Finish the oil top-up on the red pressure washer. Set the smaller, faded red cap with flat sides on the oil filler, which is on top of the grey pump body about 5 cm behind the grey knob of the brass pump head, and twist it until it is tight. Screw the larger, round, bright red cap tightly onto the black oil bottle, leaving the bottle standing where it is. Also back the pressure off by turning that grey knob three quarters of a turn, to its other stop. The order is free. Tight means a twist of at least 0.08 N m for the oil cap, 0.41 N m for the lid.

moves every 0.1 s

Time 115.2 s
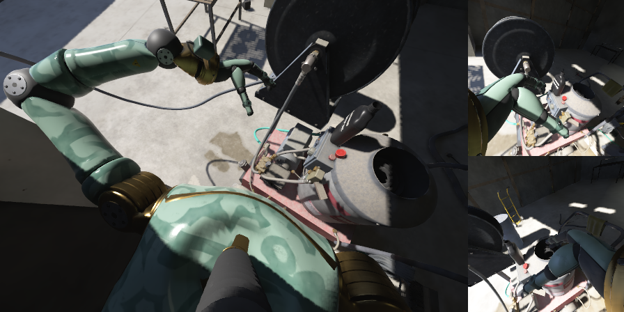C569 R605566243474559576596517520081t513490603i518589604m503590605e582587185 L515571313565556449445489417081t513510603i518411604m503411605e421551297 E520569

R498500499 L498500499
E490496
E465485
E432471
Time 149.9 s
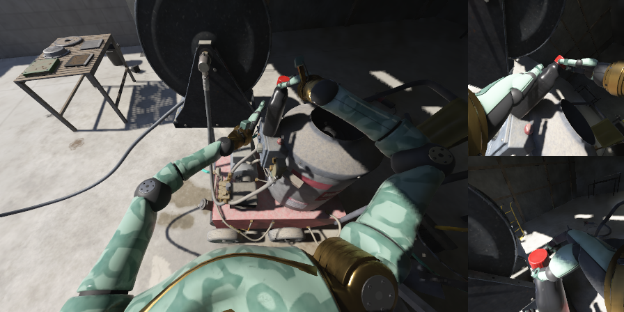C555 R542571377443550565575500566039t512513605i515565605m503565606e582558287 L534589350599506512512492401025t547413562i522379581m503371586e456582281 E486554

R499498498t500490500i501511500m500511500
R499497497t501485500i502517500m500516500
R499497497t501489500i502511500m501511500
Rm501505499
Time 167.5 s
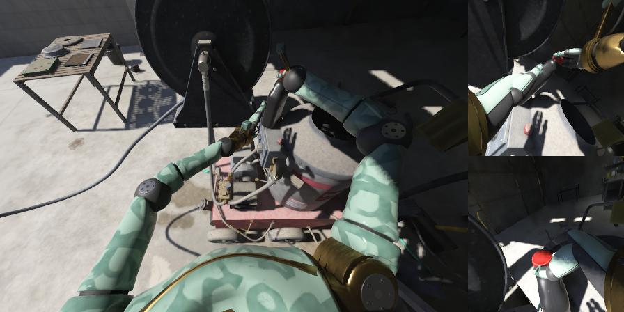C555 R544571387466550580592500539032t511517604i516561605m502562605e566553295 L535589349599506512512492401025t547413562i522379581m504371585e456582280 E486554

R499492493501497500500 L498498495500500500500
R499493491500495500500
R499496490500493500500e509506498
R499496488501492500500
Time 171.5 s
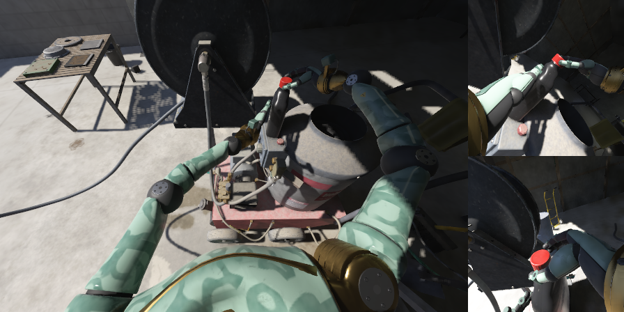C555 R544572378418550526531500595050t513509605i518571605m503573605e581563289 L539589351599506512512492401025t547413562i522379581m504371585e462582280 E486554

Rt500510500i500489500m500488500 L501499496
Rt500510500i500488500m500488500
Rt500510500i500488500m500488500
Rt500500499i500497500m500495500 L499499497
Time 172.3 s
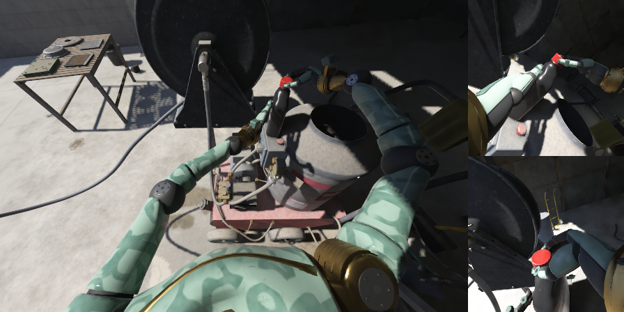C555 R544572377418550526531500595033t513517604i518562605m503563605e581563289 L540589351599506512512492401025t547413562i522379581m504371585e464582280 E486554

R498500496500504500500t501518496i499486497m501492498
R498500495500508500500 L499499495
R498500494500515500500
R497501494500520500500 L499499495
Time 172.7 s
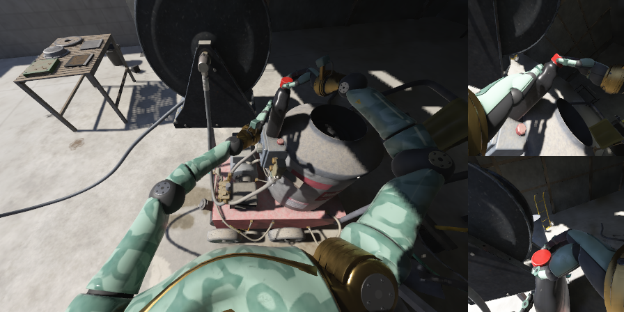C555 R544572377423550540546500589033t513517604i518562605m504563605e583561286 L540589350599506512512492401025t547413562i522379581m504371585e463582280 E486554

R495501494500522500500e497483496
R495501494499525500500e492483501 L499500496m500500501
R496501495499529500500
R496501496500532500500 L500499496m500502502
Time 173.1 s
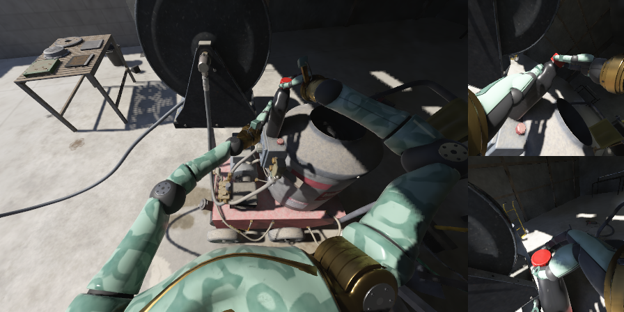C555 R544572377441551562573500569033t513517604i518562605m504563605e581554286 L540589351599506512513492401026t547413562i522379581m504369584e464582280 E486554

R495501497501533500500 L500499496m500502503
R494500497500534500500 L500499495
R494500496500535500500
R494500496500535500500 Lm500502502
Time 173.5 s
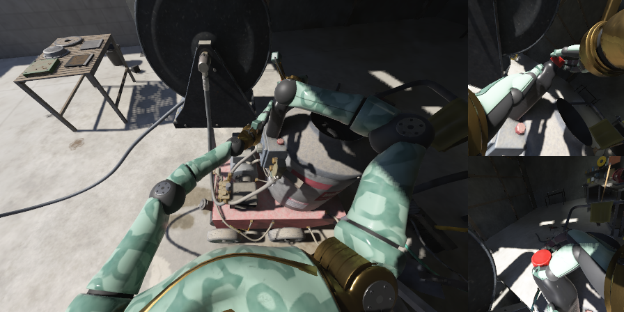C555 R544572377484550585598500519033t512517604i517562605m504563605e566547293 L541589350599506512513492401026t547413562i522379581m504369584e464582280 E486554

R494500497500534500500 Lm500503503
R494500496500524500500
R496500496500511500500 Lm500503503
Lm500502502
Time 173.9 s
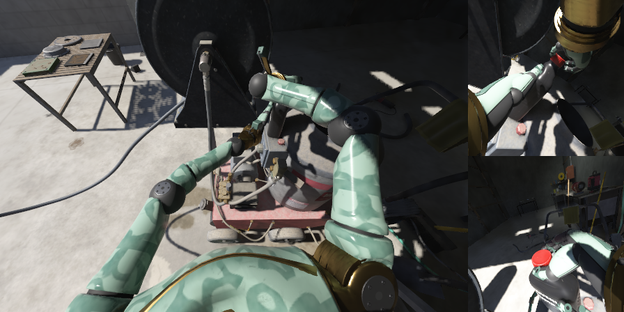C555 R544572377509549587600499490033t512517604i517562605m504563605e551548298 L541589350599506513513492401025t547413562i522379581m503371586e465582280 E486554

Rt504518496m500492498 Lm500502502
Lm501501501
hold
Lm501501500
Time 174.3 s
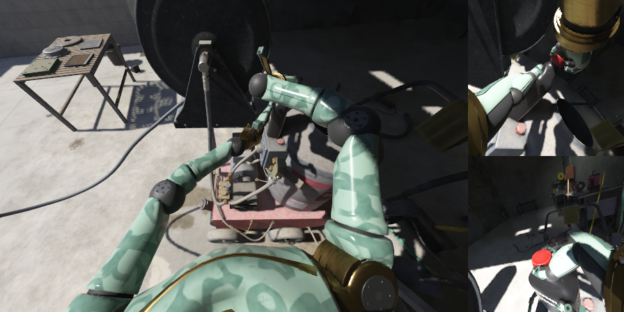C555 R544572377509549587600500490033t512517604i517562605m504563605e551548298 L541589350599506513514492401025t547413562i522379581m504371586e464582280 E486554

R498500496499499500500 L499499496m500501500
R498500496499497501500t503516497i500487497 L497499496m500502500
R499500497499497501500t501507499i500494499m500497499 L497499497m500501499
R499500497500497500500t499500500i500501500m500501500 L496499498m500500498
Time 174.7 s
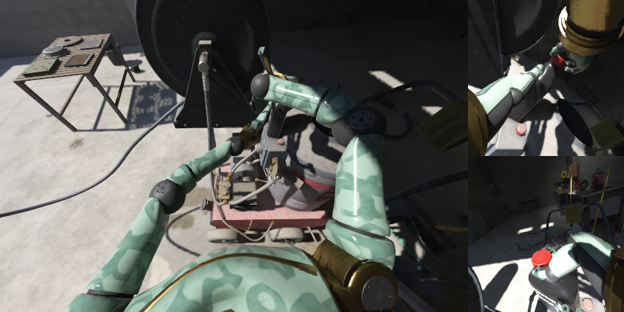C555 R543572376505550587600500494034t513516604i518562606m504563605e552548297 L541589350599506512513492401025t547413562i522379581m504372585e464582280 E486554

R499499497500498500500t500499500i500502500m500502500 Lm501501499
R499499497500498500500t500498500i500503500m500503500 L496499497
Rt500496500i500503500m500504500 Lm500500501
R499500497500499500500t500491500i500510500m500509500 Lm499498500
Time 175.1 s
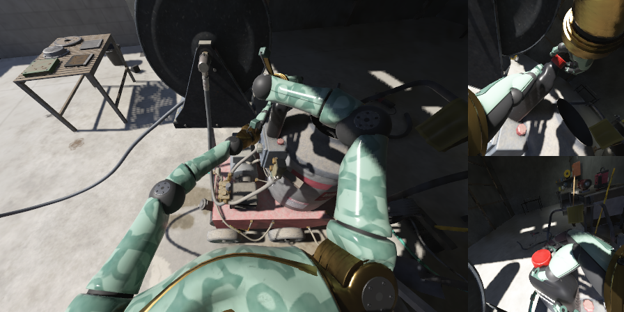C555 R543572376503550587600500497042t512513604i518567606m504568605e553547297 L540589351599506512512492401025t547413562i522379581m504371585e464582280 E486554

R499500498t500488500i500514499m500511500
Ri500511499m500507500 Lm500500501
Ri500503500 L498500497
hold
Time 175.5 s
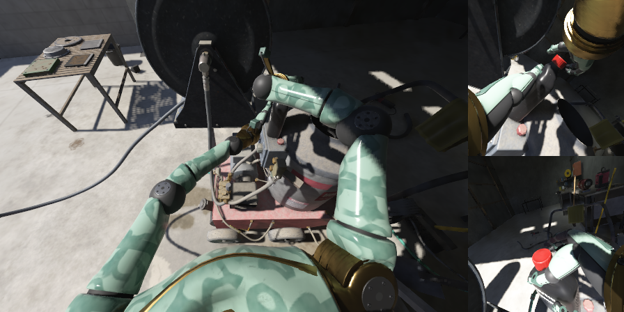C555 R543572377502550587600500497062t512503605i518578605m504576605e554547297 L540589351599506512512492401025t547413562i522379581m504371585e464582280 E486554

hold
Ri500499500
hold
hold
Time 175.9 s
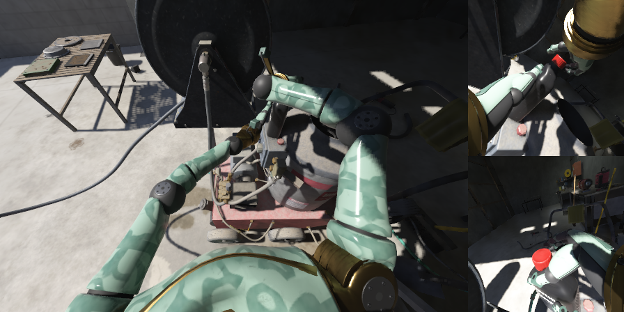C555 R543572377502550587600500497062t512502604i518577605m504576605e554547297 L540589351599506512512492401025t547413562i522379581m504371585e464582280 E486554

L499499496
hold
L498499496
L498499496
hold
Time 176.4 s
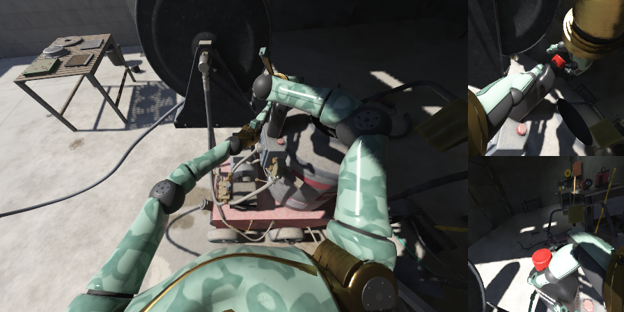C555 R543572377502550587600500497062t512502604i518577605m504576605e554547297 L540589351599506512512492401025t547413562i522379581m504371585e464582280 E486554

R500499498500496500500
R503500498499486500500 L499499497500500501500
R506501498499477500500
R507500498500473500500 L500499496
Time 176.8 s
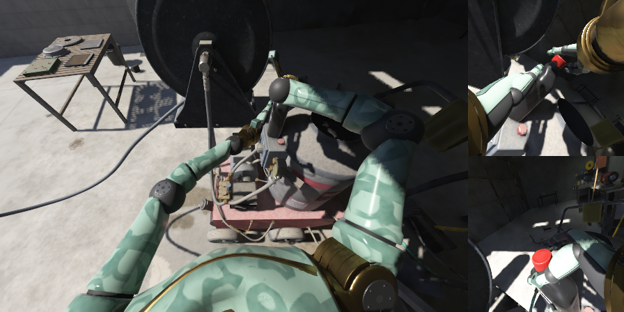C555 R545572377481551584598500521062t512502604i518577605m504576605e563547294 L540589351599507512512492401025t547413562i522379581m504371585e465581280 E486554

R505500499500472500500 L500499495
R503500500500472500500
R501500500500472500500t500501500 L498500497
R501500500500472500500t501512500i500493500m500496499
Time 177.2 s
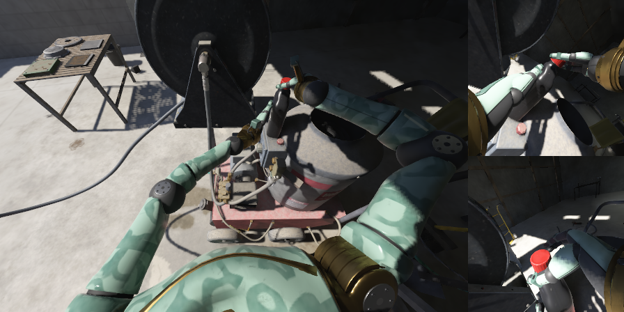C555 R544572377452551572583500556062t512502604i518577605m504576605e578551287 L540589351599507512512492401025t547413562i522379581m504371585e464581280 E486554

R501500500500476500500t500505500i500495500m500495500
R501499499501487500500t500504500i500496500m500495500 L499499496
R500498498501496500500t500507500i500495500m500497500 L499499496
Rt500499500i500499500m500499500
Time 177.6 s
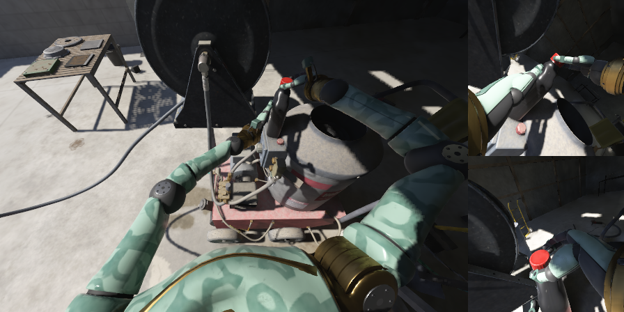C555 R545572377437550559569500573046t513511605i518569605m504571605e582554284 L540589351599507512512492401025t547413562i522379581m504371585e464581280 E486554

Rt500505500i500496500m500497500
Rt500499500i500499500m500499500
R499500498t500508500i500491500m500491500
Rt500511500i500488500m500488500
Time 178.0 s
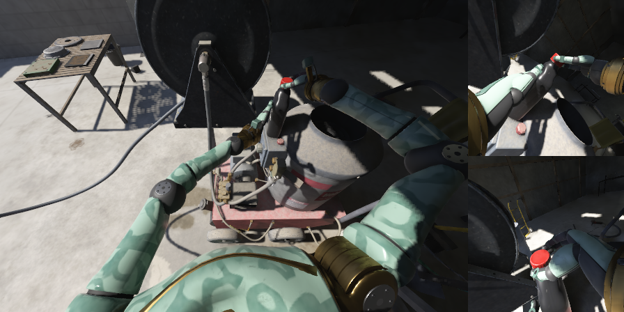C555 R545572377437550559569500573038t513514605i518564606m504565605e582554284 L541589351599507512512492401025t547413562i522379581m504371585e464581280 E486554

Rt500511500i500488500m500488500
Rt500501499i500497499m500493500
Rt501516496i499489497m500496498
Rt503531489i499481493m500492496
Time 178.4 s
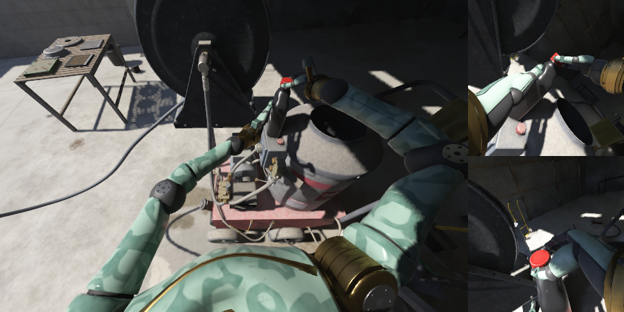C555 R545572377437550559569500573034t513515605i518561606m504561606e582554284 L541589350599507512512492401025t547413562i522379581m504371585e464581280 E486554

R498500497500502500500t504539484i499476491m500489495 L498499496
R497500496500509500500t504537486e494501506 L499499496
R497500495500516500500t504536486i499474491m500486496 L500499495
R498501496500519500500 L501499495
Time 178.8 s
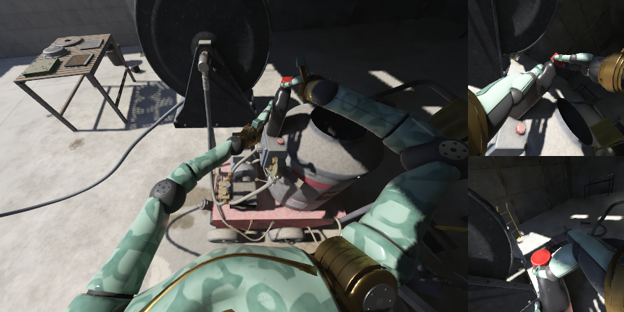C555 R545572377448550569580500561032t512517604i518561605m503562605e581553285 L541589350599507512513492401026t547413562i522379581m504370584e464581280 E486554

R497501497500519500500
R497501497500519500500 L501500495m500502503
R497501497500519500500 L501500495m500503504
R497501497500519500500 L502500495m500505506
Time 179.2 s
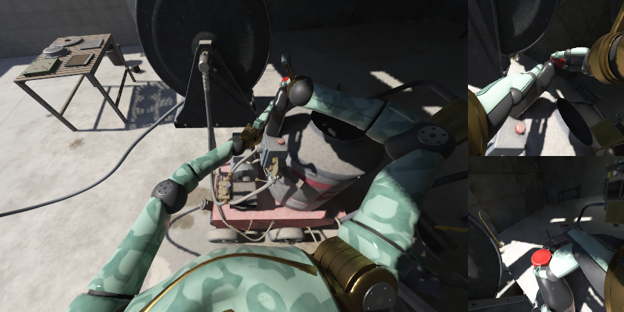C555 R545572377468550580593500537032t511518604i518562606m503563606e574549290 L542589350599507513513492401027t547413562i522379581m504367581e466581280 E486554

R497501497500517500500 Li500501501
R499501498500510500500i499472490m501484494 Li500501500m499506507
R500501498 Lm499507508
Lm499508508
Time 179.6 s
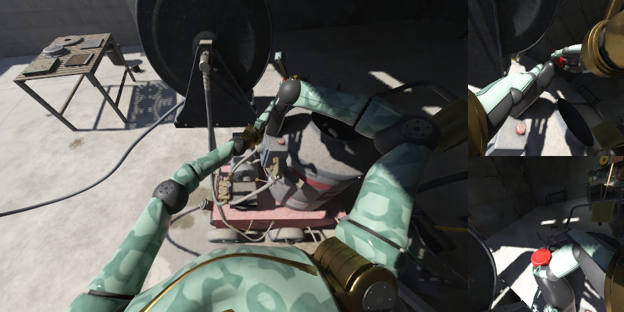C555 R545572377477550583596501527032t511518604i522562606m504564606e569548292 L542589350599507513514492401026t547413562i523379582m504368582e467581280 E486554

R500500498500502499500 Li500501500m499507508
Li500500499
Rt507534486 Li500500498m499508509
L501499494m499507508
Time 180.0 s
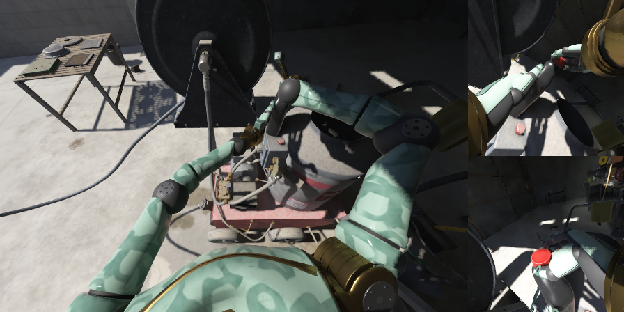C555 R545572377477550583597500526032t511519604i523562606m505564606e568547292 L542589350599507514514492401026t547413562i523380582m504369582e466581280 E486554

Li500500498m499508509
R499500498500503499500 Li499500498
R498500498500507499500t508534486i494472489m499483493 L502499494i499500497m499509509
R498501498501511499500 L502499493i499499497m499509510
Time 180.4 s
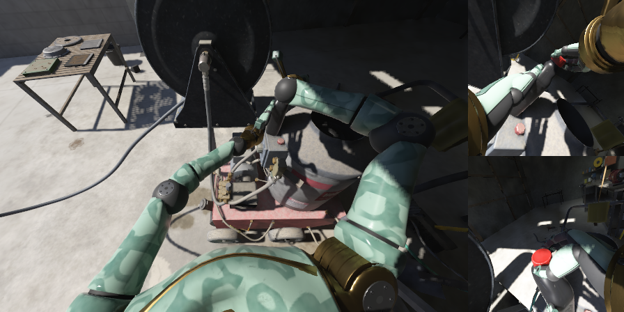C555 R545571377482550585598500521032t511519604i518562606m504564606e566547293 L542589350599507514514492401026t547413562i522379581m503369583e466581280 E486554

R497501497500513499500 L503499493i500498495
R497502498500512500500 Li500500499
Li500500501m500511512
Li501500501
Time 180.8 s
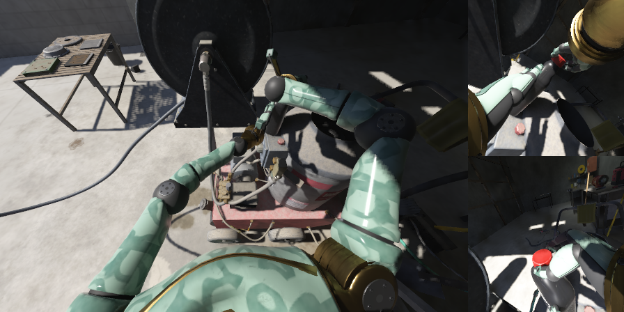C555 R545571377492549587600500510032t511519604i515563606m503564606e561547295 L543589351599507514515492401027t547413562i522378579m503368581e467581280 E486554

R499502497499502500500t510534487 Li501499500m500512513
Lm500513514
Li500502503
Lm500514515
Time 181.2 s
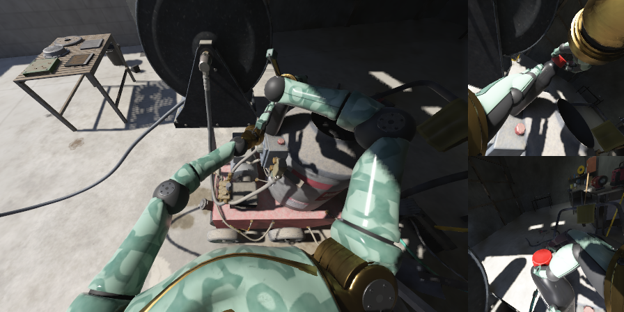C555 R545571377492550586600499509032t511519604i515563606m503564606e561547295 L543589351599507515515492401027t547413562i523378580m504368581e467581280 E486554

Li500501502m500515515
Li499501502m500516515
R499502498499503501500 Lm500516516
R498502498499507501500 Li499501501m500517516
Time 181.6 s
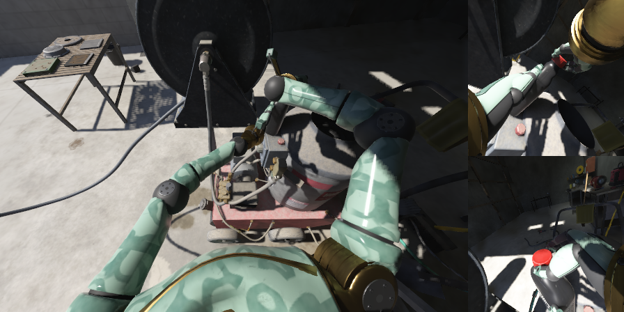C555 R545571377494550586600500507032t511519604i515563606m503564606e561547295 L543589351599507515516492402026t547413562i523379581m504369583e467581280 E486554

R497502498500511500500 L505499492
R496502498500513500500 Li500501501m500518516
R496503498499512501500 L505500492m500518516
R498502497499508501500 Li500500499m500518516
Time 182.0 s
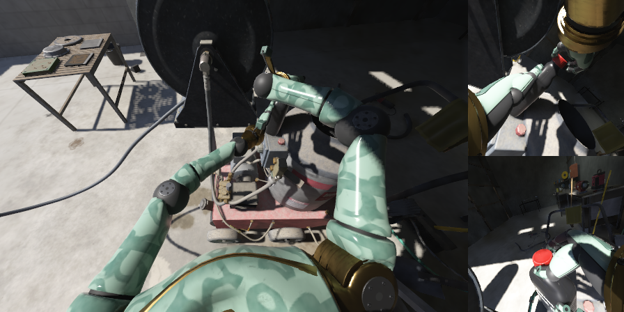C555 R545571377506550587600500493032t510519604i515563606m504564606e554547297 L543589351598507516516492402025t547413562i523380582m504370584e468581280 E486554

R499502497 Lm500518516
hold
Rt511533487
L506499492i499499498m500519517
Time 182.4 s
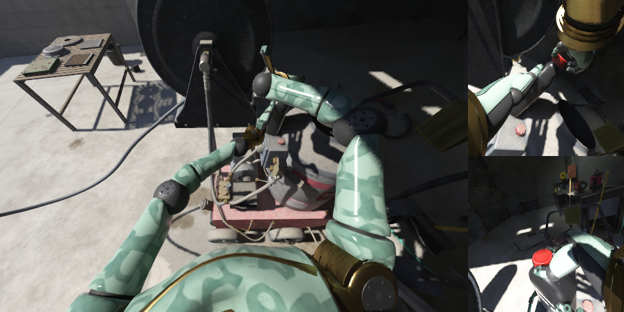C555 R545571377507550586600500492032t510519604i515563606m504564606e553547298 L543589351598507516517492402025t547413562i523380583m504370584e467581280 E486554

Li499499498
Li499499497
Li499499497
R499503497499501500500 L505499492i500499496m500520517
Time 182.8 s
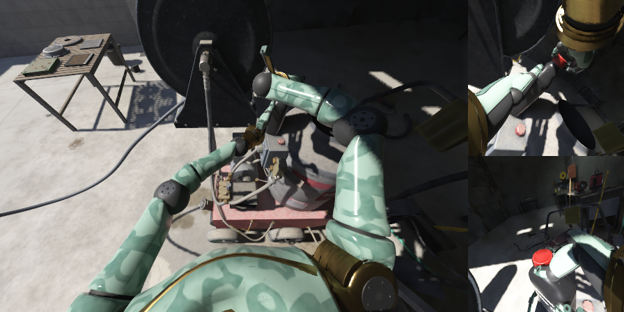C555 R545571377507550586600499493032t511519604i515563606m504565606e553547298 L543589351598507516517492402025t547413562i522380582m504370584e468581280 E486554

R499503498499497500500 L502499493i500498495
R499502498500494501500t507522494i501480495m500487496 L499499494i500498495
R500502498500494501500t501505499i500495499m500497499 L498499494i500500501
R500502498499496500500t499499500i500501500m500501500 L498499494i500499501
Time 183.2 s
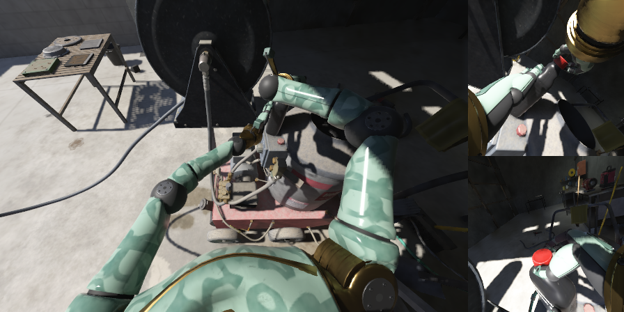C555 R545571377498550587600499502034t511519604i516565606m504566606e557547296 L541589351599507515515492401023t547413562i522378579m504375590e466581280 E486554

R498501498499498500500t499498500i499502500m500502500 L497499495i500501502
Rt499496500i499502500m500502500 L497499496i500502502
R498501498500499501500t500493500i499503499m500503499 Lm500506505
Rt501485500i500511499m500511498 Lm500502501
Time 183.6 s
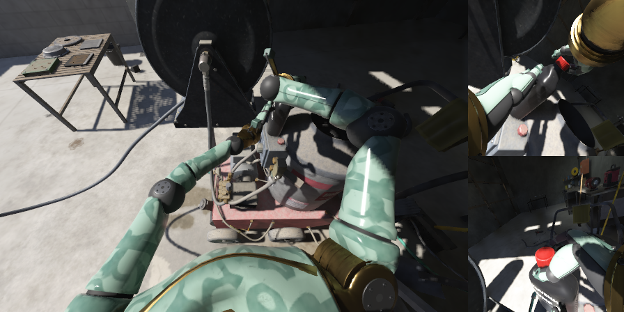C555 R545572377497550587600500504045t511514604i515571605m504572606e558547296 L540589351599507513514492401018t547413562i522380581m504385598e465581280 E486554

Rt502487501i501512499m500511498 Lm500502501
R500500497499500500500i502510499m499509498 Lm500497498
Ri502501500m499500500 L497499496m500493495
Ri501496500m500496500
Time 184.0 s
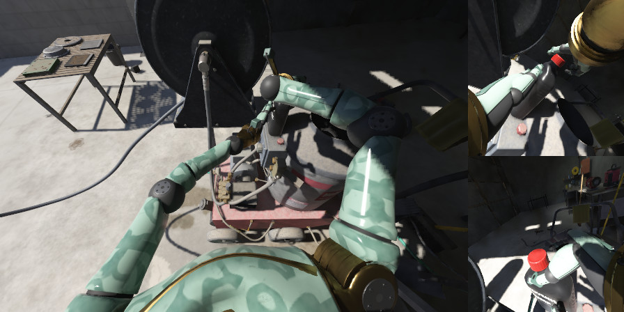C555 R544572377496551586600500504066t512502605i517580605m503580605e558547296 L540589351599507512513492401020t547413562i522380581m503381595e464581280 E486554

Rm500495501 Lm500492492
Lm500492492
Lm500493493
Rt500501500i500499501m500499500
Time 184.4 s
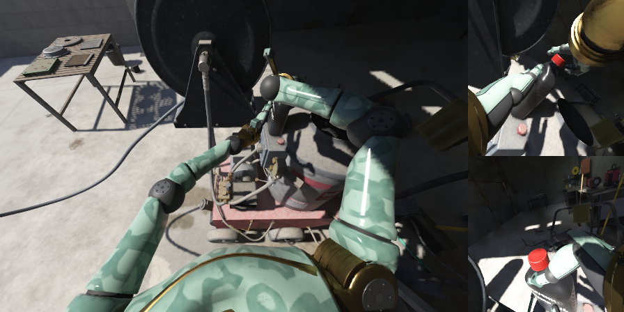C555 R544572377496551586600500504062t512502605i517577605m503577605e558547296 L540589351599507512512492401024t547413562i522380581m503372587e464581280 E486554

R500500499501495500500 L497500496
R501500502501488500500i500498500m500498500 L496500495
R503500504500483500500t500504500i500496500 L495499494
R503500504500482500500t500501500i501500500m500499500 L494499493
